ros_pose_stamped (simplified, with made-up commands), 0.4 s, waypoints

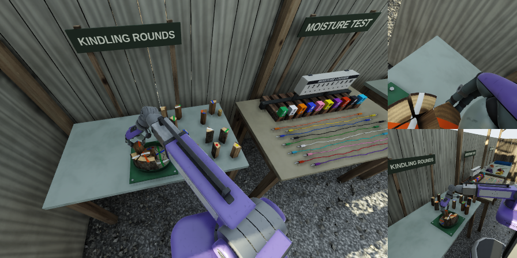R 563 357 172, 0 -1 -100, 6 100 -1, 38, tips 15 18 122, 24 73 123, 6 71 123, -8 28 64, -17 31 56. Base. Head -12 50. Camera 31 156 874, 63 -14 -77, -21 -98 0
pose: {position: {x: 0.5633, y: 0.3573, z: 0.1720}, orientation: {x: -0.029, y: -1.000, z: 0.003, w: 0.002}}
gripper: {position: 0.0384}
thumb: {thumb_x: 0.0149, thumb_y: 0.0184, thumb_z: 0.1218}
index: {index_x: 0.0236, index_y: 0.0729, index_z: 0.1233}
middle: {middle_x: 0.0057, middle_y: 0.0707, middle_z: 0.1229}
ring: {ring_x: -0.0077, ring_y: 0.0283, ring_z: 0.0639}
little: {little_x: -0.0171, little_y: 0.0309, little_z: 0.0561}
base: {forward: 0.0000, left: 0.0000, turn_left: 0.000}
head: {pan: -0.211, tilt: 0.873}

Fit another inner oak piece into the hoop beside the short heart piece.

pose: {position: {x: 0.5590, y: 0.3560, z: 0.1323}, orientation: {x: -0.029, y: -1.000, z: 0.003, w: 0.002}}
gripper: {position: 0.0236}
thumb: {thumb_x: 0.0190, thumb_y: 0.0550, thumb_z: 0.1075}
index: {index_x: 0.0213, index_y: 0.0520, index_z: 0.1190}
middle: {middle_x: 0.0059, middle_y: 0.0519, middle_z: 0.1162}
ring: {ring_x: -0.0078, ring_y: 0.0284, ring_z: 0.0628}
little: {little_x: -0.0167, little_y: 0.0309, little_z: 0.0565}
base: {forward: 0.0000, left: 0.0001, turn_left: 0.000}
